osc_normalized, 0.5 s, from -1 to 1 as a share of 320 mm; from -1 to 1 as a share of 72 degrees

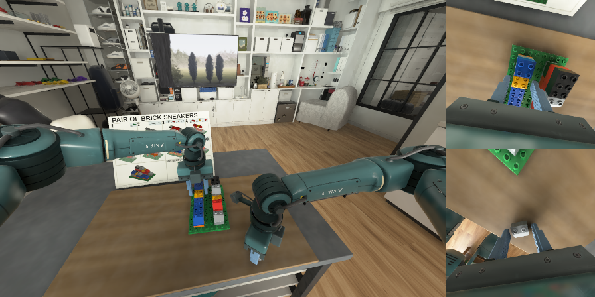R 312 -139 29, 0 0 -100, 76 -65 0, 44. L 516 15 59, 0 0 -100, -3 -100 0, 43. Base. Camera 119 -14 462, 85 -13 -50, -15 -99 0

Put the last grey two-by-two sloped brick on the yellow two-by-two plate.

[0.001, -0.001, -0.013, -0.001, -0.003, 0.004, 0.99, 0.000, 0.000, 0.006, 0.000, 0.000, 0.000, 0.21, 0.000, 0.000, 0.000]
